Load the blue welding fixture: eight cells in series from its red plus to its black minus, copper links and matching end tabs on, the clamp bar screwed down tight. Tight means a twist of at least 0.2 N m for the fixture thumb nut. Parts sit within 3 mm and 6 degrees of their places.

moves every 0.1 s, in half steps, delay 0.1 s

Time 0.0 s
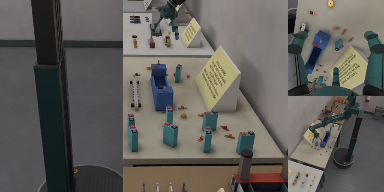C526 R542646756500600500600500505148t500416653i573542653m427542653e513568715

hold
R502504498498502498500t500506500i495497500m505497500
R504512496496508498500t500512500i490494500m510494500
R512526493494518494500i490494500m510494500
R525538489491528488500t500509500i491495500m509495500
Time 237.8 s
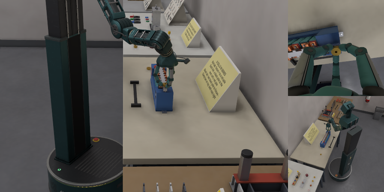C526 R536676649499600500440499420021t500482652i515509652m482510652e482621685

R502500499500528500500i489496495m511493494
R502500499500562500500i489496495m511492494
R500500500500582500500i490496495m511493494
R500500500499586498500i490496495m511493494
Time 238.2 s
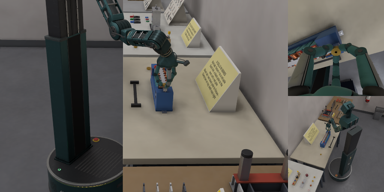C526 R536676649499600500415499447020t500482652i515509652m482510652e478625689

R500500500499586498500i490496495m511492494
R500500500500586500500i490496496m511493495
R500500500500586500500i490496496m511492495
R500500500500584500500i490496495m511492494
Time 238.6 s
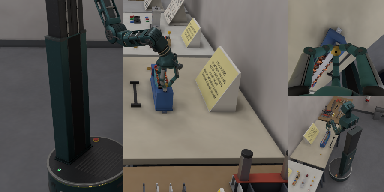C526 R535676649499600501400499507020t500482652i515509652m482510652e474631697

R500498500499558498500i490496495m512492494
R503498501497524499500i490497495m512492494
Ri490497495m512492494
R502498499500500500500i489496495m512492494
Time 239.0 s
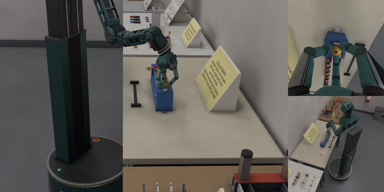C526 R535676649500600500406500533020t500483652i515509652m482510652e473633700

R502500499t500506497i491497496m510493495
Rt500502499i496499499m504497498
Rt500499500i501500500m499500500
Rt500499500i501501500
Rt500498500i502501500m499501500
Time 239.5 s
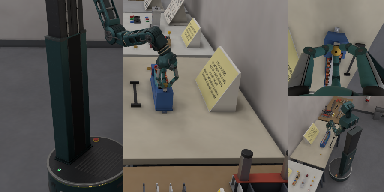C526 R536676649500600500406500533023t500481652i517510653m481511652e473633700

R501500502t500498500i502501500m499501500
Rt500495500i504502500m497502500
Rt500491500i507504500m493504500
Ri507504500m494503500
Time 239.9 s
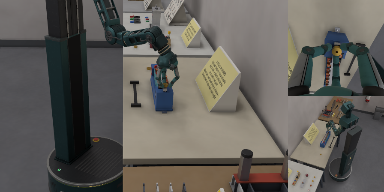C526 R536676649500600500405500533032t500476652i520512653m478513652e473633700

Rm497502500
hold
hold
R500500500500498500500
R498502501501468502500
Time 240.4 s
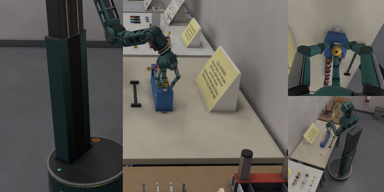C526 R536676649500600500405500532042t500471652i525515653m474515653e473633700

R496502502500430500500
R498502501500402500500
R502500499500390500500
R503500494502384499500
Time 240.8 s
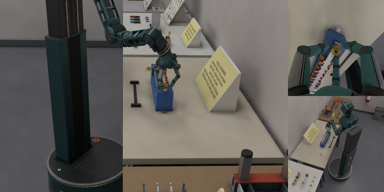C526 R535677649499600500402499480042t500471652i525515653m474515653e476629693

R505498488502384499500
R517498489502416499500
R528498494502460499500
R523500497500522500500
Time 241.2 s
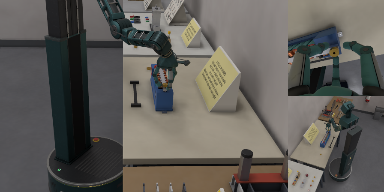C526 R538677648500600500437500422042t500471652i525515653m474515653e484618683

R512498498498578501500
R508500498500610500500m506496499
R510500497499618498500m508495498
R514500488496618497500m510494498
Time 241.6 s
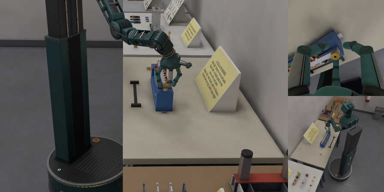C526 R539677647498600501406499466047t500471652i525515653m468519654e479625690

R515500481496614497500m511493497
R505500502498550496500m512493497
R489498533498466496500m512493496
R469500535500408500500
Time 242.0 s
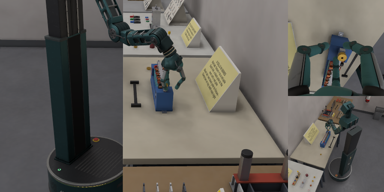C526 R541677647500600501401500517040t500471652i525515653m477514652e477630696

R462498514500386500500m501499499
R476500493500382500500m496502501
R498500480502386499500m494503502
R521500484504416498500m495503502
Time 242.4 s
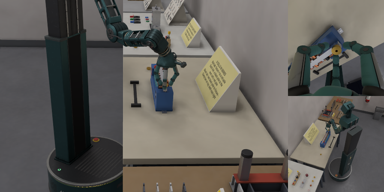C526 R535677649499600499419499442038t500471652i525515653m479512651e480623687

R533498494502458499500
R525500500500522500500
R513498500500578500500
R507500501500610500500m506496498
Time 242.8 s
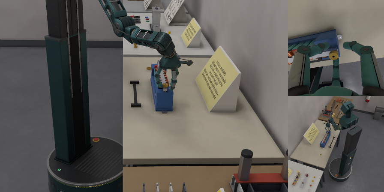C526 R539677647499600500427499432046t500471652i525515653m468518654e482621685

R510500497499618498500m508495498
R514500488499620498500m510494498
R515500481498612496500m511494497
R505498502496548497500m512493497
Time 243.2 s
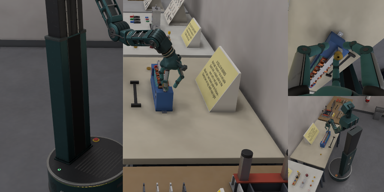C526 R540677646498600501400498507046t500471652i525515653m469518654e478628694

R489498533496466497500m512493496
R469500535500410500500
R460500515502388499500m502499499
R476500493502382499500m496502501
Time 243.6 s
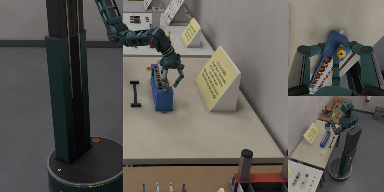C526 R537677650499600500402499481037t500471652i525515653m481511650e476629693

R499500482502384499500m494503502
R522498486502414499500
R533498494502458499500
R524500498500522500500
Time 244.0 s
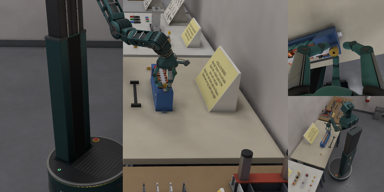C526 R538677647500600500437500422042t500471652i525515653m475515652e484618683

R512498501500578500500
R507500501500610500500
R511500499499618498500m508495498
R514500488498620496500m510494498
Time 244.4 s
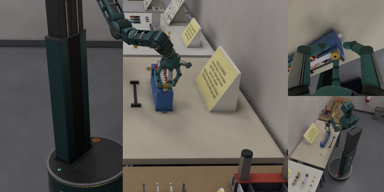C526 R539677647498600500403498476047t500471652i525515653m468518654e479626691

R515500481498614496500m511494497
R504498503498548496500m512493497
R489498533499466498500m512493497
R469502535500410500500
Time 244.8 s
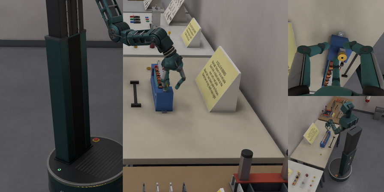C526 R541677647500600501401499517040t500471652i525515653m476514652e477630696

R462500514499388498500m501499500
R476498493501382497500m496502501
R498498483502384499500m494503501
R509498486503420501500m495503501
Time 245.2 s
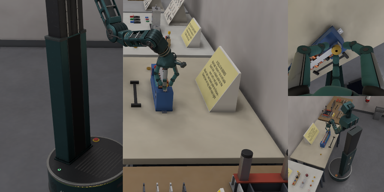C526 R535677648500600499425499434039t500471652i525515653m478513652e479623687

R506500494503466501500
hold
hold
hold
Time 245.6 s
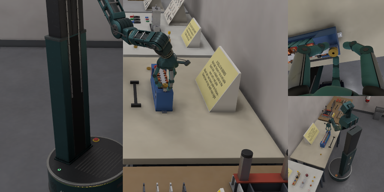C526 R536677648500600500436500423041t500471652i525515653m475514652e482620684

hold
hold
R501502497
hold
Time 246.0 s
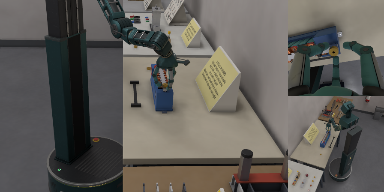C526 R536677648500600500436500423041t500471652i525515653m475514652e482620684

hold
hold
R516500500500494500500
R530500500500498500500
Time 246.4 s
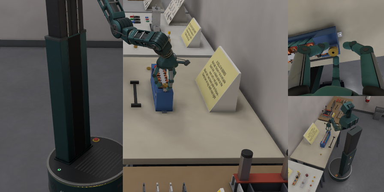C526 R536677647500600500436500423041t500471652i525515653m475514652e483619684

R526500497500538500500
R512500498500584500500
R509500500499610498500m507496499
R510500497499618498500m509495498
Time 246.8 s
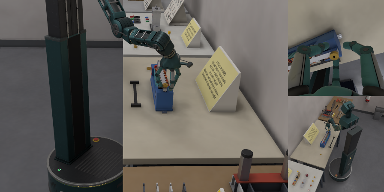C526 R539677646498600501413499451047t500471652i525515653m467519654e480624688

R514502488497618499500m511493498
R514502483496602497500m512493497
R502500508498530496500m513493497
R482498535499452498500m511493496
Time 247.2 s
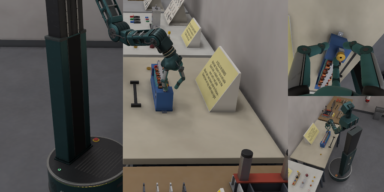C526 R541677645500600501403499523042t500471652i525515653m474515653e478629695

R465500532500404500500
R462498509500384500500m502499499
R480500488502380499500m498501501
R503500480502388499500m495503502
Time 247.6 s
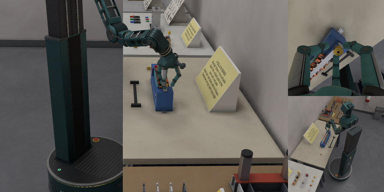C526 R535677650499600499410499456036t500471652i525515653m481511650e478626690

R524500485502424499500m494503502
R532498496
R523498501500534500500m498501501
R512498501500586500500
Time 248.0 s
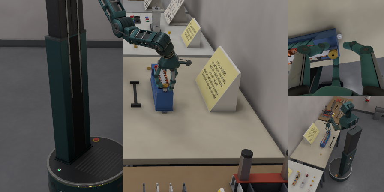C526 R539677647499600500436499423045t500471652i525515653m470517654e484619684

R507500501502612499500m506496498
R512502498499618498500m509495498
R516502487499620498500m510494497
R514500483498606496500m512493497
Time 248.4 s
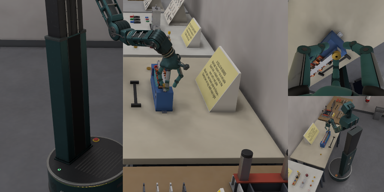C526 R540677646498600501400498502047t500471652i525515653m468519654e478627693

R500498509498532496500m513493496
R483498536497452499500m511493496
R465500532500402500500
R462498509499384498500
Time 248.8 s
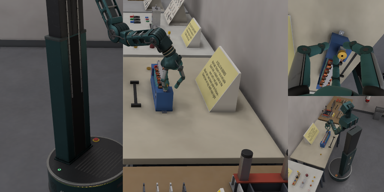C526 R539677650499600500400499497038t500471652i525515653m480512650e476630695

R480500488501382497500m497502501
R504500482502390499500m495503502
R525500487503424501500m494503503
R532498496503470501500m496502502
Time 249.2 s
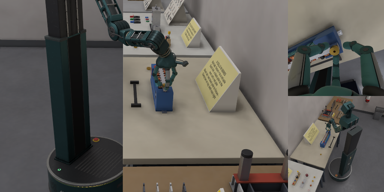C526 R537677647500600499436500424040t500471652i525515653m476514652e482620684

R522498499501534502500
R511498499500586500500
R507500501499612498500m506496498
R511502499499618498500m509495498
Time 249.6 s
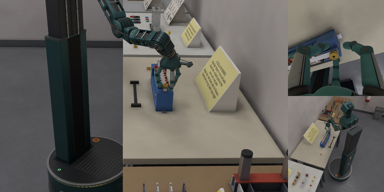C526 R539677646498600500413499451047t500471652i525515653m468519654e480624688

R517502489499620498500m510494497
R514500483498606496500m512493497
R502498508498532496500m512493496
R483498536498452496500m511494496
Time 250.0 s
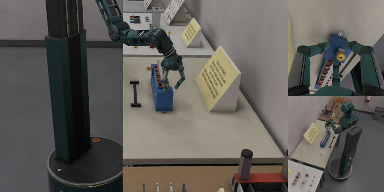C526 R541677645499600501403499523043t500471652i525515653m473516653e478629695

R465500532499402498500
R462500509500386500500m501499500
R480500488500380500500m496502502
R504500482502388499500m495503502
